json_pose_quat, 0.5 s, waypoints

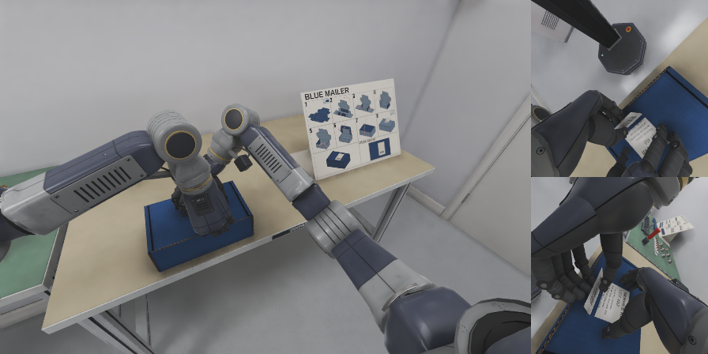R 541 27 951, 1 2 -100, -12 99 1, 90, tips 14 -6 124, 21 99 125, 4 99 124, -12 100 122, -27 99 105. L 483 17 969, 63 -9 -77, 78 13 61, 9, tips 15 -35 125, 21 -58 126, 4 -59 126, -12 -60 121, -27 -61 109. Base. Camera 115 -22 1363, 76 -20 -62, -26 -97 0
{"right": {"position": [0.541, 0.027, 0.951], "rotation": [0.006, -0.059, 0.998, 0.008], "gripper": 0.090, "thumb": [0.014, -0.006, 0.124], "index": [0.021, 0.099, 0.125], "middle": [0.004, 0.099, 0.124], "ring": [-0.012, 0.100, 0.122], "little": [-0.027, 0.099, 0.105]}, "left": {"position": [0.483, 0.017, 0.969], "rotation": [0.278, 0.633, 0.698, 0.189], "gripper": 0.009, "thumb": [0.015, -0.035, 0.125], "index": [0.021, -0.058, 0.126], "middle": [0.004, -0.059, 0.126], "ring": [-0.012, -0.060, 0.121], "little": [-0.027, -0.061, 0.109]}, "base": [0.000, 0.000, 0.000]}

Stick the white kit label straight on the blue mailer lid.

{"right": {"position": [0.542, 0.027, 0.940], "rotation": [0.000, -0.059, 0.998, -0.002], "thumb": [0.016, -0.006, 0.124], "middle": [0.004, 0.100, 0.126]}, "left": {"position": [0.481, 0.017, 0.966], "rotation": [0.274, 0.634, 0.700, 0.184], "gripper": 0.000, "thumb": [0.017, -0.048, 0.120], "index": [0.021, -0.049, 0.123], "middle": [0.004, -0.054, 0.124], "ring": [-0.012, -0.052, 0.121], "little": [-0.027, -0.054, 0.109]}}
